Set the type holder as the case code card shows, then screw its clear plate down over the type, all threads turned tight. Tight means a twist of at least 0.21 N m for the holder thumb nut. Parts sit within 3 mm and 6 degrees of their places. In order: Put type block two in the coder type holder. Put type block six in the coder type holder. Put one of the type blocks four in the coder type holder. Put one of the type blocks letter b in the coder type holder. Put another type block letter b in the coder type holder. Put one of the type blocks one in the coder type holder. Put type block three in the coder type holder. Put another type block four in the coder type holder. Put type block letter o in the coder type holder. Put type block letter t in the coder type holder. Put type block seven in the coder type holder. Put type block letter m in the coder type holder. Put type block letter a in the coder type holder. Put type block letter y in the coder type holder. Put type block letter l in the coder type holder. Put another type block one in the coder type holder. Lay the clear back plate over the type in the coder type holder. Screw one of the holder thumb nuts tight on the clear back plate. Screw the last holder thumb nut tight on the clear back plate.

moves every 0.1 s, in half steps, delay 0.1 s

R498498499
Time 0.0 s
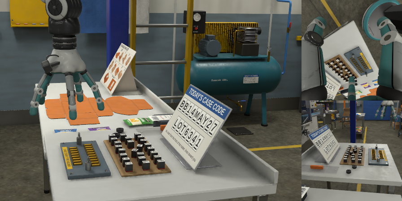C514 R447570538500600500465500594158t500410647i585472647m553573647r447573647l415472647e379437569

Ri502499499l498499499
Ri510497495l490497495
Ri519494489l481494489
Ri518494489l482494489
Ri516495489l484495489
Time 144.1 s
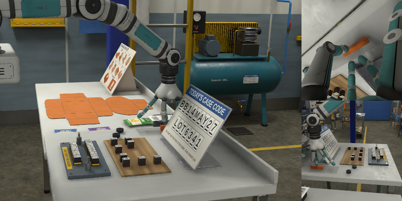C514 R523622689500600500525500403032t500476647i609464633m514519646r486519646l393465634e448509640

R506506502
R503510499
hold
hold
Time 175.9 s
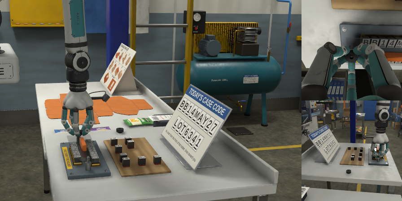C514 R441619636500600500439500421024t500479646i519494646m511516646r488515646l482493646e427456626

hold
hold
R499494497
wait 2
Rt500507496i493503496m495491495r503491495l511503494
R499496497500498500500t500503499i497501499m498497498r501496498l504501498
R499496497500496500500t500499500i501500500m500501500r500501500l499500500
R499494497500492500500
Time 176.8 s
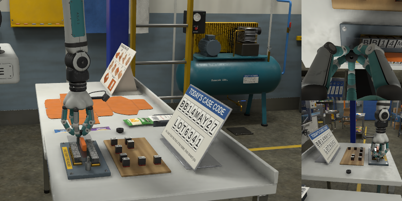C514 R441619636500600500440500420025t500478646i519494646m512516646r488516646l481493646e427456626

R499496497500474500500t500499500i501500500m501500500r500501500
R499498497500450500500m501500500r499500500l500500499
R499498497500426500500t500498500i502499500m502502500r498502500l498499500
R499498497502410501500i503499500l497500500
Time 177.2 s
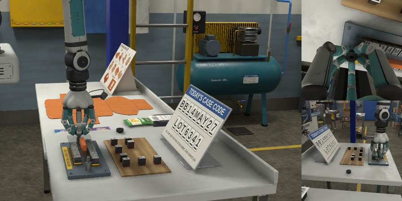C514 R441619636500600500463500407028t500477646i521494646m513518647r487517646l479492646e427456626

R499498497502402501500
R499498497500396500500
R499498497500396500500t500499500i501499500m502502500r499502500l498500500
R501500498500396500500i501499500
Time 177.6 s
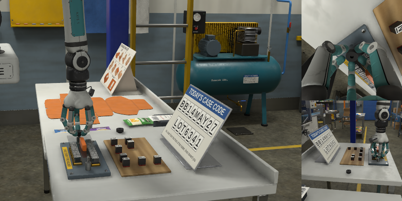C514 R441619636500600500535500406032t500475646i524493646m514519647r486519646l477492646e427456626

R501500498500396500500i501499500r499502500
R499498497500394500500l499500500
R499498497502392501500i501500500
R499498497502392501500
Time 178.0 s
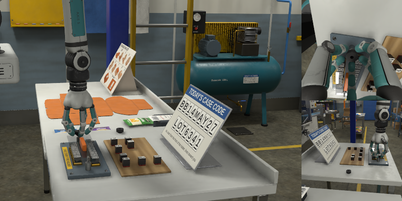C514 R441619636500600500591500457036t500474646i525492646m516521647r485521646l475492646e427456626

R499498497500388500500
R499498497500388500500
R499498497500390500500
R499498497500390500500
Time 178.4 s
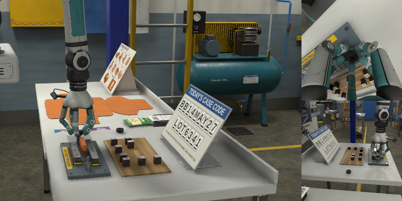C514 R441619636500600500593500536036t500474646i525492646m516521647r485521646l475492646e427456626

R499498497500388500500
R499500497500388500500
R501500498500388500500
R500498500500388500500
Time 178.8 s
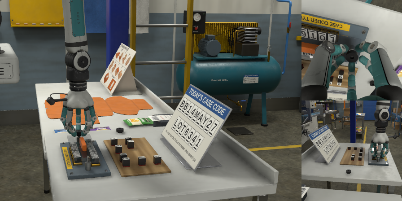C514 R441619636500600499536501593036t500474646i525492646m516521647r485521646l475492646e427456626

R498498499500390500500
R499498497500392500500
R499498497500392500500
R499498497500394500500
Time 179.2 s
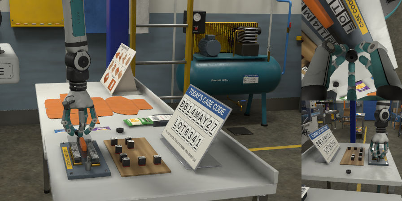C514 R441619636500600499457501590036t500474646i525492646m516521647r485521646l475492646e427456626

R499498497500396500500
R499498497500396500500
R499498497502396501500
R499498497502398501500
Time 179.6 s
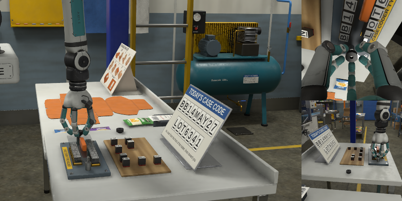C514 R441619636501600499406501534036t500474646i525492646m516521647r485521646l475492646e427456627

R499498497500398500500
R499498497500408500500
R499498497500446500500
R499498497500482500500
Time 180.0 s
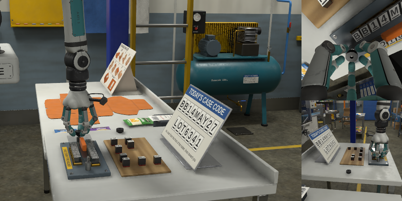C514 R441619636501600500406500467036t500474646i525492646m516521647r485521646l475492646e427456626

hold
hold
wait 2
R499500497
hold
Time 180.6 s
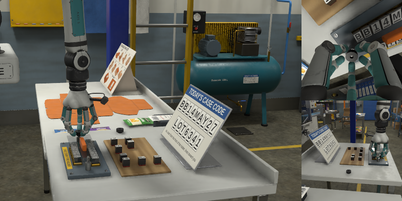C514 R441619636500600500407500464036t500474646i525492646m516521647r485521646l475492646e427456626

R499500497
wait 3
Rt500503500i497501500m497497500r502498500l503501500
R499498497502502501500t500505500i495501500m497496500r502497500l504501500
R499498497502504501500m497496500l504501500
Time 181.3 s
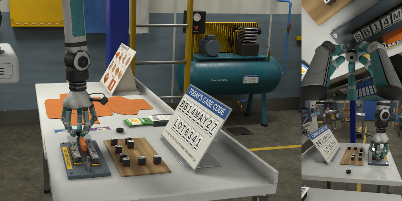C514 R441619636500600500407500464033t500476646i524492647m514520647r485520646l476492646e427456627

R499498497500510500500t500504500i495502500m497496500r502497500l505501500
R499500497500526500500t500499500r502497501
R499500497500548500500t500503498i496502497m497496497r502497498l504501497
R499500497500572500500t500509496i489504494m492490493r506492495l510503494
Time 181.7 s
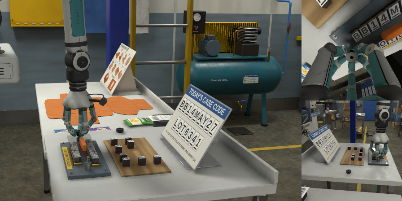C514 R441619636500600500402500478027t500478647i520493647m513517647r488517647l480493647e427456626

R499498497500590500500t500511495i487504493m491488492r507490493l513504493
R499498497500600500500t500511494i487504492m490488491r507490493l514504492
R499498497500602500500t500512493i485505491m489486490r508488492l515505491
R499496497500604500500t500513493i483505490m488484489r510487491l517506490
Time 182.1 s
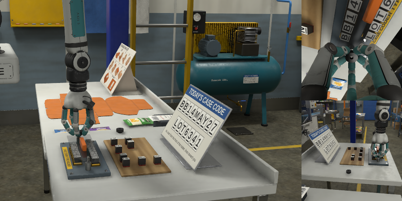C514 R441619636500600500410500544024t500480646i518494645m512516646r489516645l481494645e427456626

R499496497500606500500
R499496497500608500500
R499496497500610500500r509487491
R499496497500610500500
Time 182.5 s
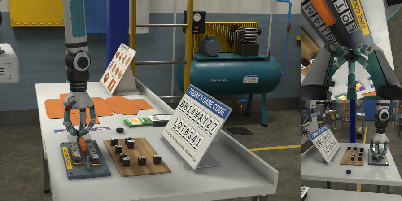C514 R441619636500600500468500595023t500480646i518494645m511516646r489516645l481494645e427456627

R499496497500608500500
R499496497500608500500
R499496497500612500500
R499496497500614500500
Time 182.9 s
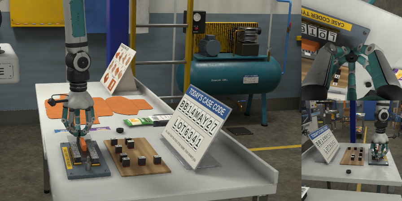C514 R441619636500600500546500589023t500480646i518494645m511516646r489516645l481494645e427456627

R499496497500614500500
R499496497500612500500
R497496497500612500500
R497496497500610500500
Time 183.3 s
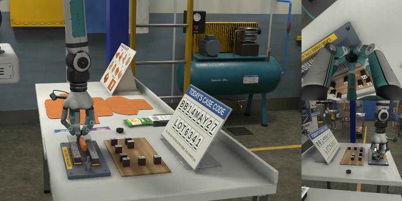C514 R441619636499600500597501524023t500480646i518494645m511516646r489516645l481494645e427456626

R499496497500608500500m489483488
R499496497500608500500
R497496497500606500500
R497496497500604500500
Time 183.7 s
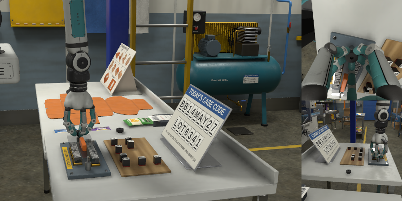C514 R441620636499600500585501447023t500480646i518494645m512516646r489516645l481494645e427456626

R499496497500604500500
R499496497500604500500
R499496497500602500500t500513493m488483488r508487492
R499496497500600500500
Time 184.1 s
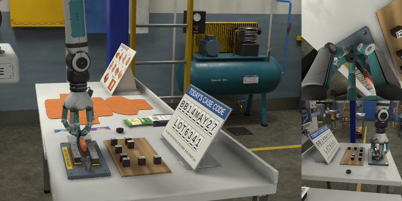C514 R441620636500600500524501403023t500480646i518494645m512516646r489516645l481494645e428456626

R499496497500600500500
R499496497500600500500
R499496497500592500500
R499496497500558500500
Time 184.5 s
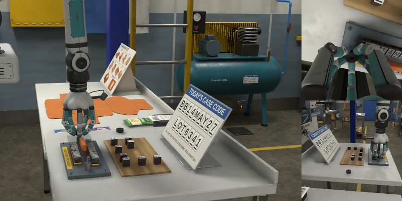C514 R441620636500600501452500412023t500480646i518494645m512516646r489516645l481494645e428456626

R499496497498522499500
hold
hold
hold
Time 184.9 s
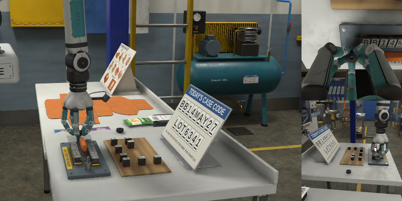C514 R441620636500600500438500422023t500480646i518494645m512516646r489516645l481494645e427456627

hold
hold
R499494497
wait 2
R499494497503498499500t500510495i487504493m490487491r506491495l513504493
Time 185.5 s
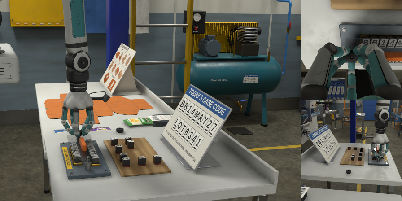C514 R441620636500600500438500422023t500480646i518494645m512516646r489516645l481494645e427456627

R499494497503496499500t500503498i496501498m497495497r502497498l504502498
R499494497500496500500t500499500i500499500m501500500r500501500l499500500
R499494497500492500500i501500500
R499496497500474500500m501500500r500501500
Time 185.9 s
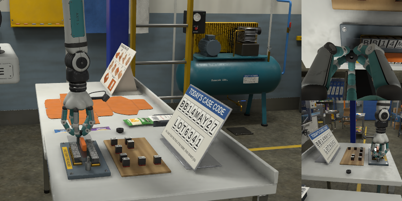C514 R441619636500600500440500420026t500479646i519494646m512517646r488516645l480493646e427456626

R499496497500452500500t500499499i500500499m500500499l500500499
R499498497500426500500t500497499i502499499m501502499r498502499l498500499
R499498497500410500500t500497500i502498499l498500499
R499498497500402500500
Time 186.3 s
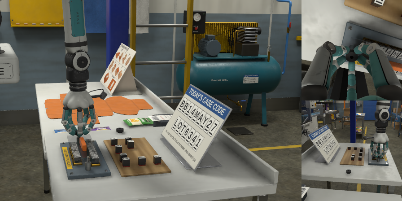C514 R441619636500600500470500405029t500477645i521494646m513518646r487518645l479493645e427456626

R499498497500400500500i502499501m501502501r499501501l499500501
R499500497500400500500t500499501m501502501r499502501l498499501
R499500497500398500500i502500501m501502501r499502501
R499498497500396500500t500499501l498499501
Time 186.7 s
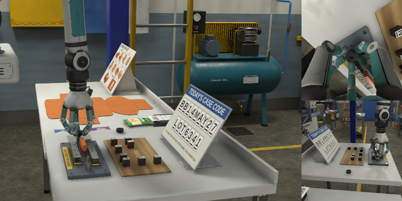C514 R441619636500600500542500409033t500475646i523492646m514520646r486520645l477493646e427456626

R499498497499394502500t500499500m501501500r499501501
R499498497499392502500t500499500
R499498497502390501500
R499498497502390501500
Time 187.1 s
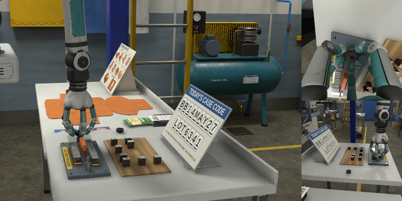C514 R441619636500600499594500465037t500474646i524492646m515521646r485521646l475492647e427456626

R499498497500388500500i501499500
R501498498500390500500
R501498498500388500500
R499498497500386500500
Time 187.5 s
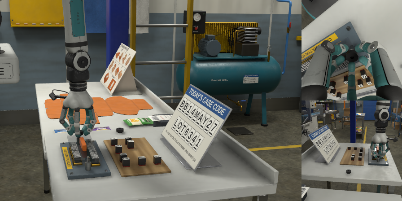C514 R441619636500600500590501544037t500474646i525492646m515522646r484521647l475492647e427456626

R499498497500388500500
R499498497500390500500
R499498497500390500500
R499498497500392500500
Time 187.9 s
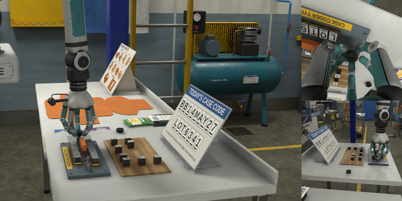C514 R441619636500600499527501596037t500474646i525491646m515522646r484521647l475492647e427456626

R499498497500392500500
R499500497500390500500
R499500497500392500500
R499498497500394500500
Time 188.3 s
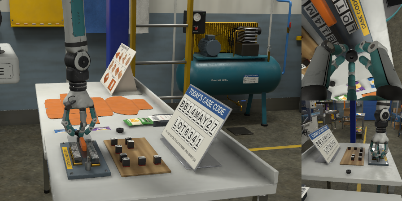C514 R441619636500600499449501586037t500474646i525491646m515522646r484521647l475492647e427456627

R499498497502396501500
R499498497502400501500
R499498497500400500500
R499498497500400500500
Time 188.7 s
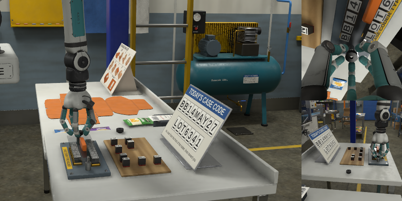C514 R441619636501600500404501526037t500474646i525491646m515522646r484521647l475492647e427456626

R499498497500402500500
R499498497499434502500
R499498497501474503500
R499498497502494501500
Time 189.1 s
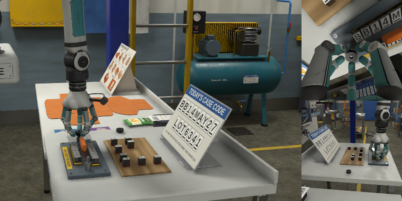C514 R441619636501600499407500462037t500474646i525491646m515522646r484521647l475492647e427456626

hold
hold
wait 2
R499500497
hold
